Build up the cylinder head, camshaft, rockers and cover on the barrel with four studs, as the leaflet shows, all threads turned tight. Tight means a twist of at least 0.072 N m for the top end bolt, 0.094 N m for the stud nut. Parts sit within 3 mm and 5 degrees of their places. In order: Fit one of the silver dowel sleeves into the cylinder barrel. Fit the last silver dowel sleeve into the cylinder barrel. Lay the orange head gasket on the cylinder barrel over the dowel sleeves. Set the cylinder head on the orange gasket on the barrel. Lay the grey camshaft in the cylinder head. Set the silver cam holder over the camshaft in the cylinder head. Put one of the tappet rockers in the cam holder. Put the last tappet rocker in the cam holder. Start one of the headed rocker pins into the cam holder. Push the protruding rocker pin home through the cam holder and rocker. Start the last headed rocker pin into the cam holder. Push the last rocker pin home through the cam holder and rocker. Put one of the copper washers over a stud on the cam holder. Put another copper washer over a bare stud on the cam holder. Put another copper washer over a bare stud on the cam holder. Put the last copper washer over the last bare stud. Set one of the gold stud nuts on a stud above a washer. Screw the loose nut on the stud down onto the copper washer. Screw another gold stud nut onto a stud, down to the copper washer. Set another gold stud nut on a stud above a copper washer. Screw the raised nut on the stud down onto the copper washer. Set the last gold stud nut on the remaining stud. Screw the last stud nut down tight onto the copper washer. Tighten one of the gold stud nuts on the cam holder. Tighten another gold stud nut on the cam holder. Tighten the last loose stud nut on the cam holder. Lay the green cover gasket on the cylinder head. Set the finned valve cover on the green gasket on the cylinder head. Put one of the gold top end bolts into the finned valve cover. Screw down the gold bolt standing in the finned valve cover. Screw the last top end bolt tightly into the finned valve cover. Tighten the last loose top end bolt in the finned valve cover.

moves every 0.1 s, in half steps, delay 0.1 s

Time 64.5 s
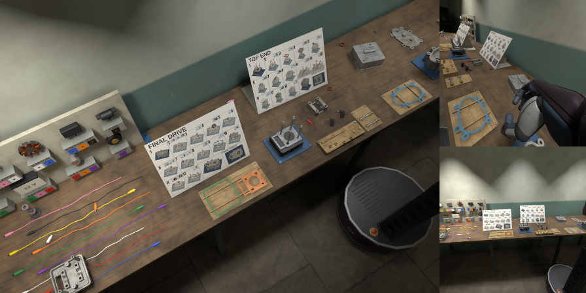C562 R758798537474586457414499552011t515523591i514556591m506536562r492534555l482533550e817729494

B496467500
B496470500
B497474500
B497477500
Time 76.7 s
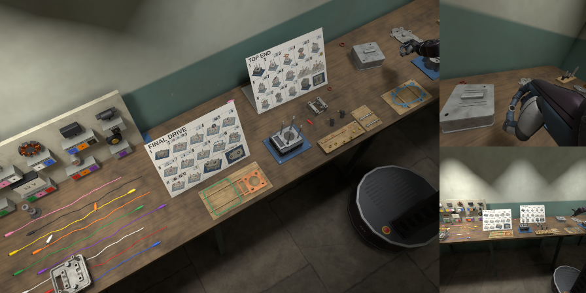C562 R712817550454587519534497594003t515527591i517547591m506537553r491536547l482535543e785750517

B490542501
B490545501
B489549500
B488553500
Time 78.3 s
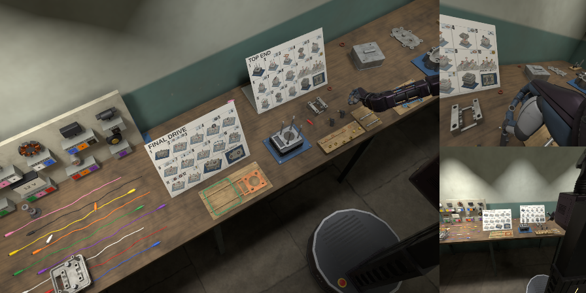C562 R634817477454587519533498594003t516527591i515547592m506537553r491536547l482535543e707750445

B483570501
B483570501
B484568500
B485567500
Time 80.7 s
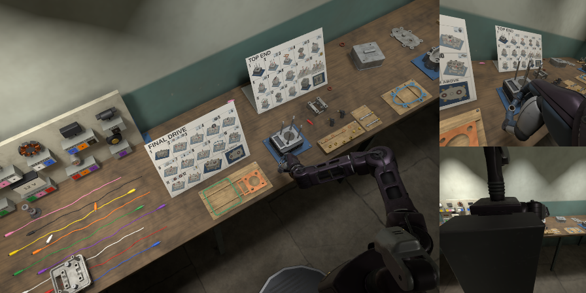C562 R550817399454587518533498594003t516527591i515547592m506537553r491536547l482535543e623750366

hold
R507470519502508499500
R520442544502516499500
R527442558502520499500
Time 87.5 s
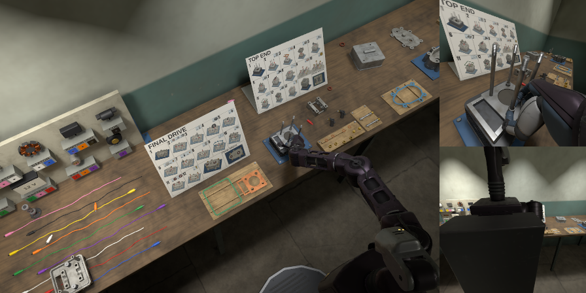C562 R564832432466587536565493576003t516527591i515547591m506537553r491536547l482535543e608760362

R499506498
hold
hold
R501502497t500509496i502491495
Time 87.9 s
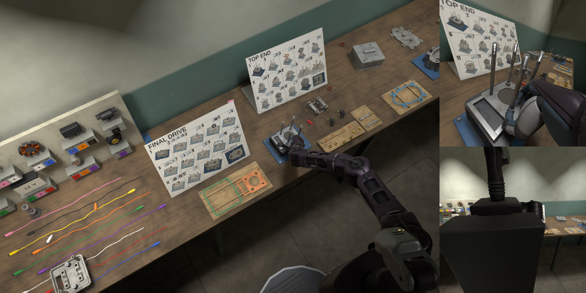C562 R564832432466587536565493576003t516527591i515547591m506537553r491536547l482535543e607760362

R501500497t499500500i500499500
R501498497t500498500i500502500
Rt500496500i499504500
Ri499504500
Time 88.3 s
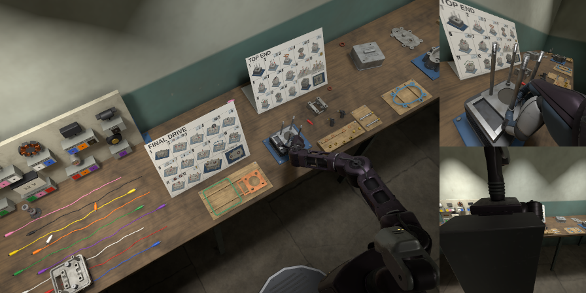C562 R564832432466587536565493576005t516526591i516548592m506537553r491536547l482535543e608760363

hold
Rt500498500
R498496496
R496490497499500503500
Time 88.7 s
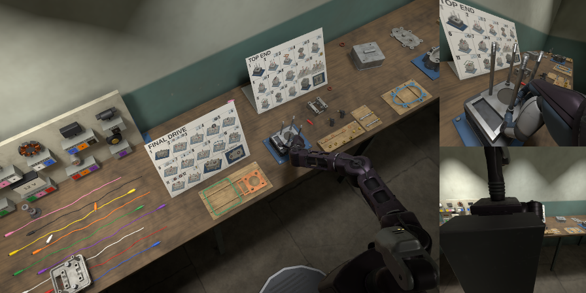C562 R564832432467587536565493576010t517523591i515552592m506537553r491536547l482535543e608760363

R496486497496500505500t499502500i500502500m500499502r500500501l500500501
R498484496494500505500t499503500m500500505r500500503l500499503
R498484496495500507500m500499506r500499503
Rt499502500m500500505r500498506l501499504
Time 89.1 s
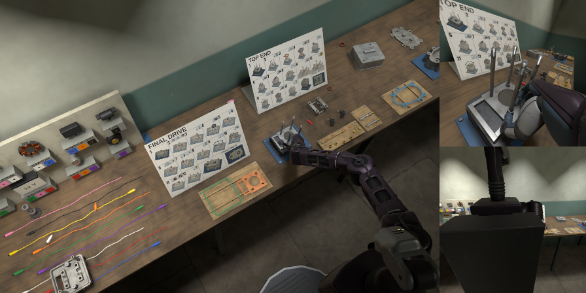C562 R563830432464587534565497576009t516523591i515553592m506537555r491536548l481535544e610758363

Rm500500505l500500503
Rr500500503
Rr500500502l500500501
R499498498t499504500i500495500l501499502
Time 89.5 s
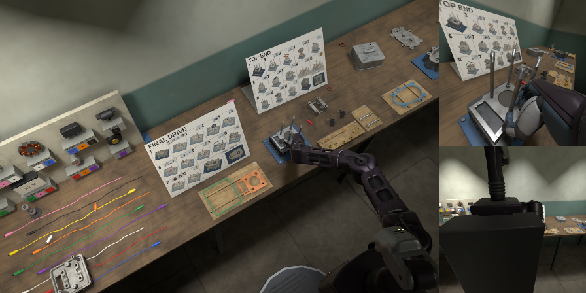C562 R563829432462587533565500576008t515525591i515554592m506537562r491535554l481534548e611758364

R497498499
R497498499498500501500t500504500
hold
R499500498t501501499i501497499
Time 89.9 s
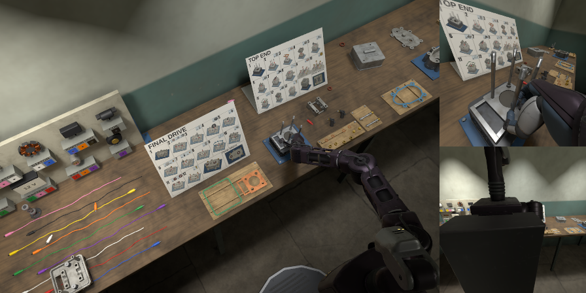C562 R563829432462587532565500576002t514529591i515549592m506537562r491534555l482533550e611758364

R499504498t500504497i501494497m500500498r500500499l500500499
R499508498t500502498i501496498r500500498l500500498
R501510497t500503499i501496499m500500497
R500512496t500503499m500500497r500500498l501500498
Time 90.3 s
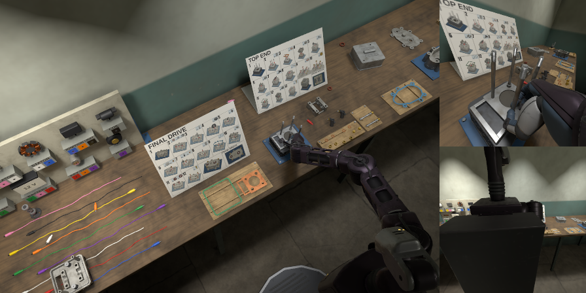C562 R563829432462587532565500576000t515529589i516547591m506537560r491534554l482533549e610758364

R498516496r500500498
R498520496i500497499l500501499
R498524496l500501499
R498526496
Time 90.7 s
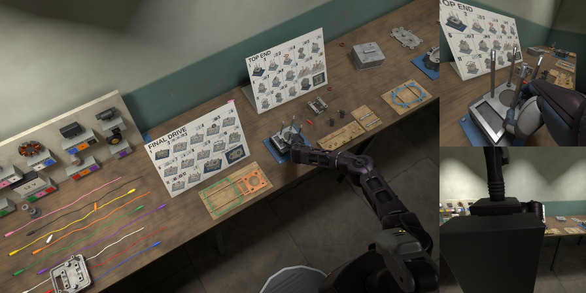C562 R563830432462586533565500576000t517529589i516547590m506537558r491534552l482533547e609759363

hold
Rm500500501
Rl500500501
Rr500500501
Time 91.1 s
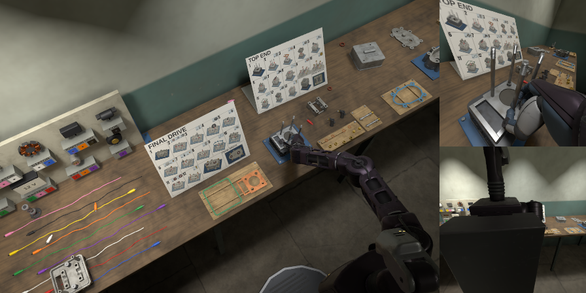C562 R563831432462586533565500576000t517529588i516547589m506537558r491534552l482534546e609760363

R498520496
R498524496e488506495
R498528496e486508494
R497530495
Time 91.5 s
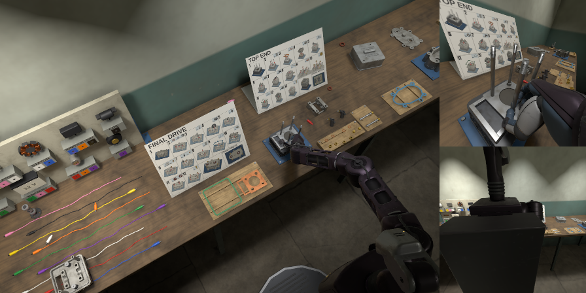C562 R563831432462586533565500576000t517529588i516547589m506537559r491534553l482534547e608759363

hold
hold
R498522496t499502501i500498501
R498516496t500501500i500499500
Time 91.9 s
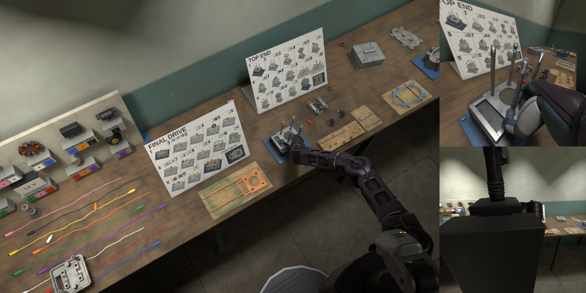C562 R563831432462586533565500576000t517529588i516547589m506537559r491534553l482534547e608759363

R498508496500500500500t500498500i500501500
R500500496t500496500i500504500
R510488488t500496501
R519470479t500498500
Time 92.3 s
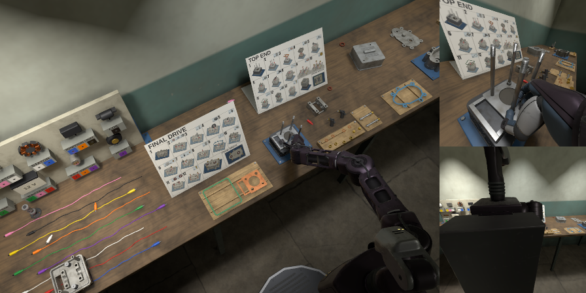C562 R563831432462586532565500576004t518526588i516549588m506537559r491534553l482534547e609759363

R522440477t499498501i499504502m500500501r500500501l500500501
R520416481t498498501i499504502m500500502r500500502e558446517
R513404486t497498502i498504502m500500503l500500501e551438517
R509400491l500500501
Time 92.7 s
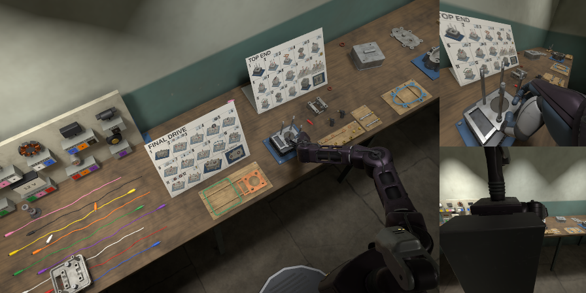C562 R568817428461586533565500576009t516524589i516554590m506537560r491534554l482534548e621751366

R506400490r500500501
R506404490i500501501
R504440494
hold
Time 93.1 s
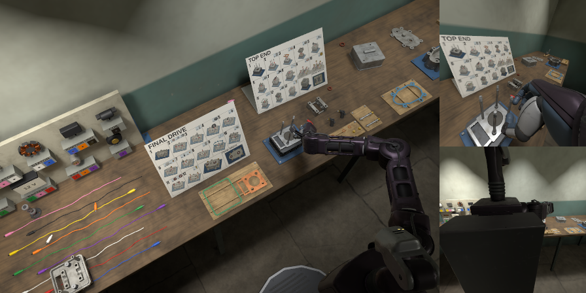C562 R569797427461586533565500576011t515523590i515556591m506537562r491534555l481534549e629740368

R497498499
hold
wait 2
Rt500499501i500501502m499500501
Rt500494507i499508508m499501510r500499505l501499501
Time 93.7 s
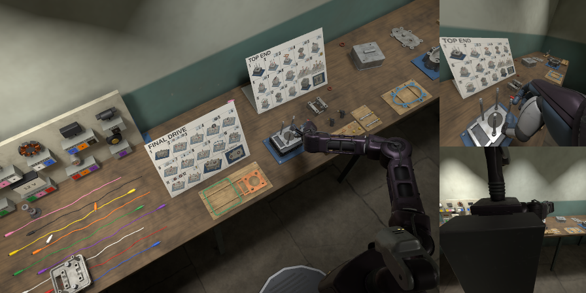C562 R569796427461586533565500576011t515523590i515556592m506537562r491534555l481534549e630739368

Rt500482513i500520513m498512529r500499520l502497511
Rt500473512i502527510m498531539r498519542l500507532
Rt499474506i504523504m499548532r498549542l496534540
Rt498483501i503512500m500538515r498551526l493556525
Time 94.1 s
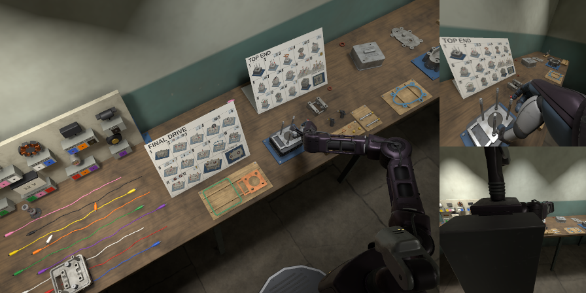C562 R569796427462586533565500576053t515502604i515580605m503554597r491539588l483533571e630739368

Rt498491499i502506499m500523502r500539506l493548505
Rm500511499l498524495
Rr500508499l500508496
Rr500503499
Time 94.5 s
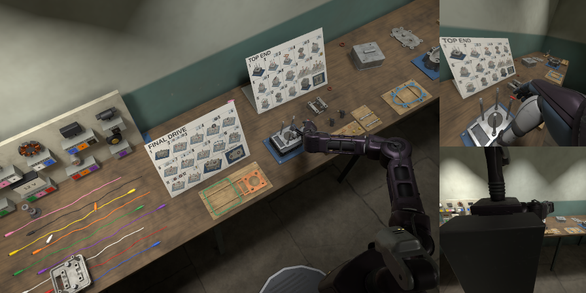C562 R569796427462586533565500576081t512489603i518589604m503588605r490588603l476585587e630739368

R499502485499492498500t500512501i500485501m500487500r500490499l501493503
R499510462498476496500e527494495
R500514446497466495500t500514500i500486500m500487500r500489500e537492493
R499516442497464495500t500512500i500489500m500488500r500488500l500489503
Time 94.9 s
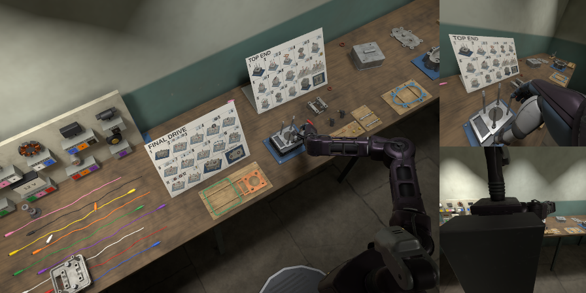C562 R569798422460587527556500583064t513500604i518576605m503577605r490580602l477580589e632739368

R498516443499464494500t500513500i500487500m500488500r500488500l500481502
R496516444498462492500t500514500i500488500m500488500r500488500
R496518444496462493500t500511500i500495500m500490500r500489500l500494500
R496518444497464495500t500503500i500495500m500495500r500495500l500497500
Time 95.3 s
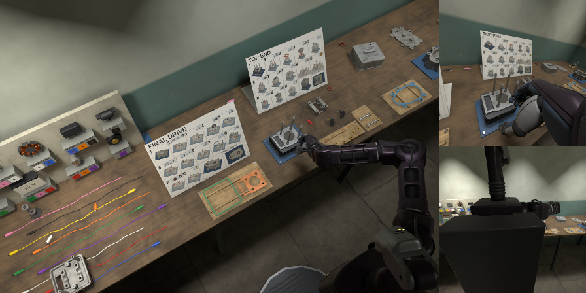C562 R569802409459590515531499595036t512515604i518562605m503564605r490566602l477562592e640739365

R496518444499464494500t500502500i500497500m500497500r500495500l500499500
R496516444499464494500t500503500e517494494
R498516443498462492500t502523493i500489497m500494498
R495516442498462492500t501507499i500496500m500498500
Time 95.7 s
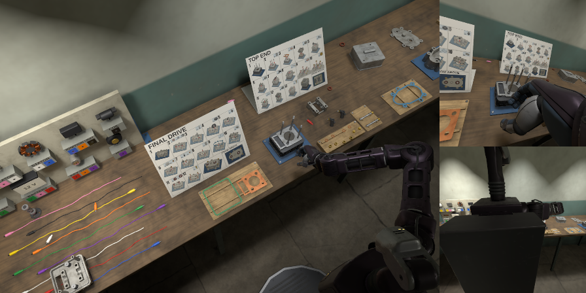C562 R568806397461592502503499600027t513519604i518558605m503559605r490560602l477561592e645739364

R496518444501464493500t500497501i500502501m500500501
R496518444502464495500
R496518444501464493500
R496516444501464493500m500501500
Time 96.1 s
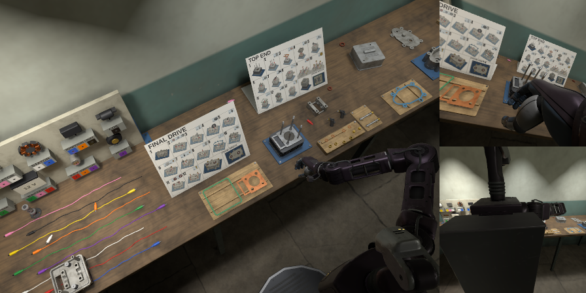C562 R567810385467594493476499597024t513522604i518558606m503558606r490559602l477561592e648739362

R495518442502464495500
R493518443504464494500
R495518442504462494500e496498502
R496516444504462494500
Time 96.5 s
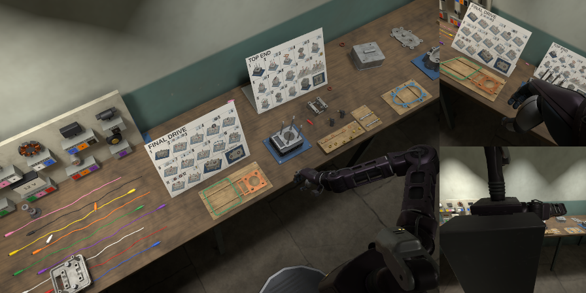C562 R567814372474596487450499587026t513520605i518558606m503559605r490559602l477561592e649740361

R494516445504464494500
R493518443504464494500
R494518440504464495500
R495518442504464495500
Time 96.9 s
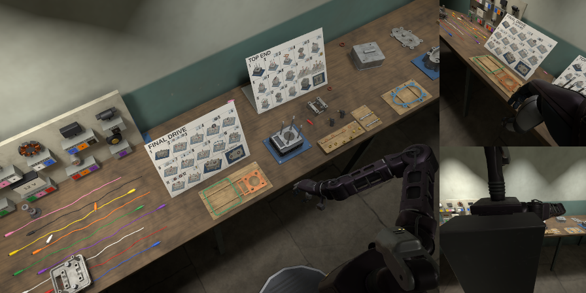C562 R566818360483597483428499569026t513520605i518558606m503559605r490559602l477561592e647740362

R497518441504464495500
R495516442507462496500e481504507
R495516442507462496500
R495518442505464497500
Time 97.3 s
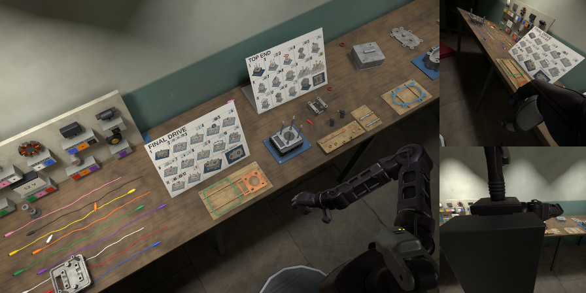C562 R566822347490598485411499546026t513520605i518558606m503559605r490559602l477561592e644742363

R495518442505464497500e485520501
R495516442505464497500
R497514454505472497500
R497508477
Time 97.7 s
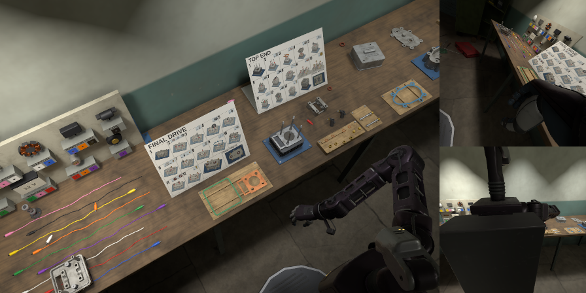C562 R565826335496599487402499521026t513520605i518558606m503559605r490559602l477561592e639746364

R499502494499496498500
R499498498
hold
hold
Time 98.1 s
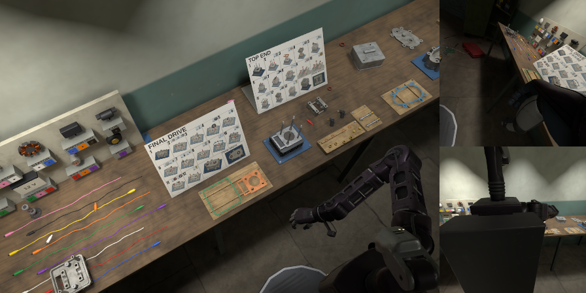C562 R565826334498599487402500518026t513520605i518558606m503559605r490559602l477561592e637746365

hold
hold
R497502499
hold
R497500499
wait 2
B501500500
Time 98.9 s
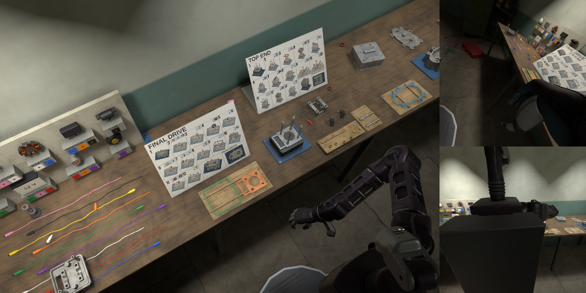C562 R565826334498599487402500518026t513520605i518558606m503559605r490559602l477561592e637746365

B508499500
B522498500
B537497500
R494504510 B547496500
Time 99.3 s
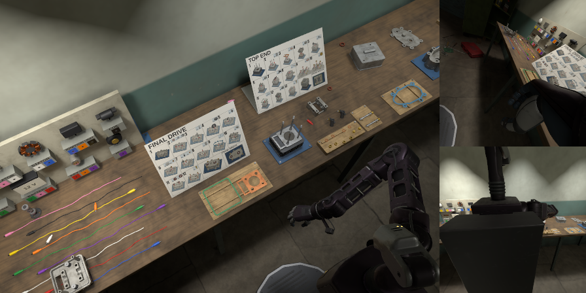C562 R563826338497599488402500518026t513520605i518558606m503559605r490559602l477561592e635746368

B551496500
B551496500
B545496500
B533497500
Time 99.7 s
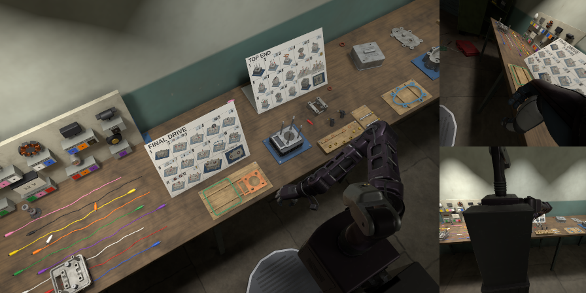C562 R552827360498599487402500518026t513520605i518558606m503559605r490559602l477561592e626746388

B518498500
hold
hold
hold
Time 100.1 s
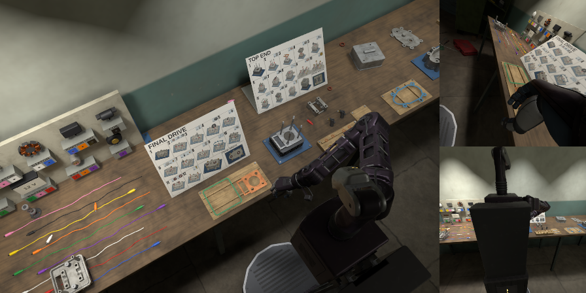C562 R550826366498599487402500518026t513520605i518558606m503559605r490559602l477561592e622746397

hold
hold
hold
hold
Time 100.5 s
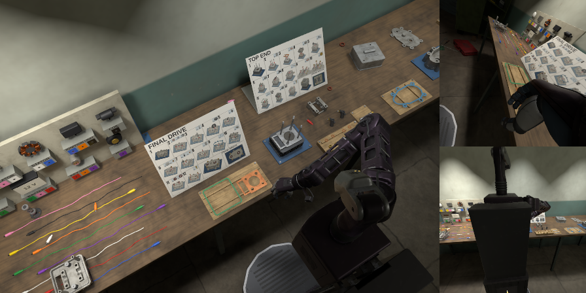C562 R550826366498599487402500518026t513520605i518558606m503559605r490559602l477561592e622746396

hold
R475506513503484501500
R447516529505468502500
R436518537507464501500
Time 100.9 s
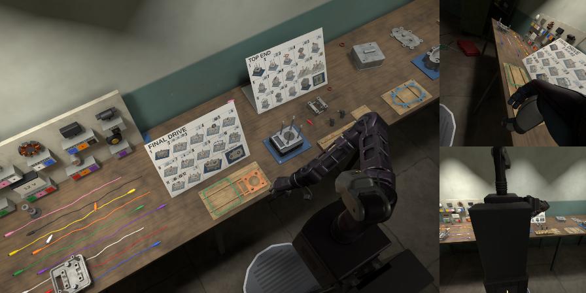C562 R546827368498599488400499510026t513520605i518558606m503559605r490559602l477561592e619745397

R438516536507464501500
R441516535507464501500
R441516535509464500500
R441516535509464500500
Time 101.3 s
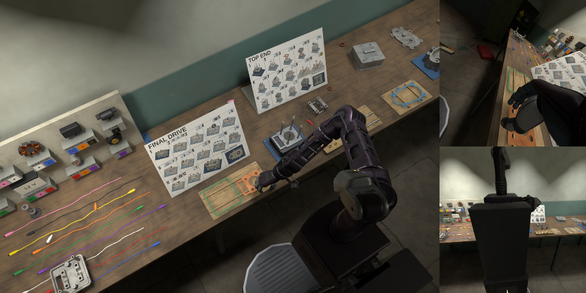C562 R533832377500600493402499482026t513520605i518558606m503559605r490559602l477561592e600740401

R441516535508464503500
R441516535508464503500
R447514532507466501500
R464508518504478500500
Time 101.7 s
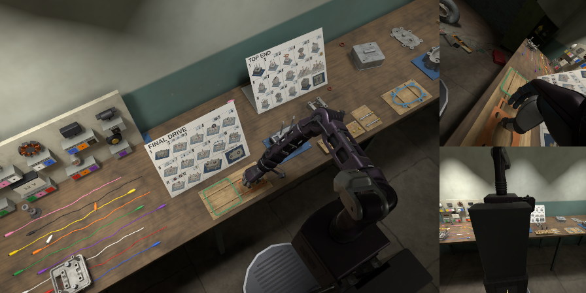C562 R520835385500600499410499456026t513520605i518558606m503559605r490559602l477561592e580737399

hold
R500498500
hold
R499502498
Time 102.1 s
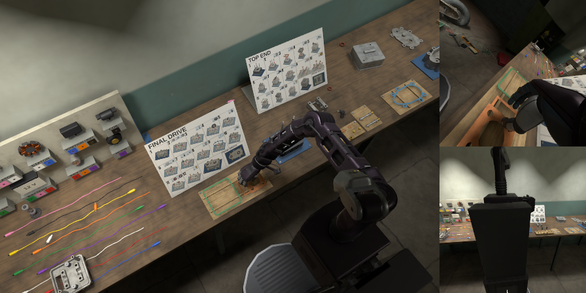C562 R518836387500600500413500450026t513520605i518558606m503559605r490559602l477561592e573737397

R498520496
R498538496
R499540498
R499534498501502502500
